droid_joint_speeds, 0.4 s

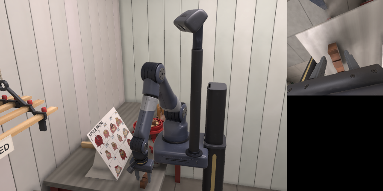R joints -72 46 105 -4 41 -10, 174 317 43, -1 -20 -98, 100 -7 0, 51. Torso joints 577. Base. Camera -123 1315 817, 26 -92 -31, -96 -26 -3

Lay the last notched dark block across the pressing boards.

[0.00, 0.07, -0.01, -0.01, -0.06, 0.00, 0.54, 0.000, 0.000, 0.000, 0.000]
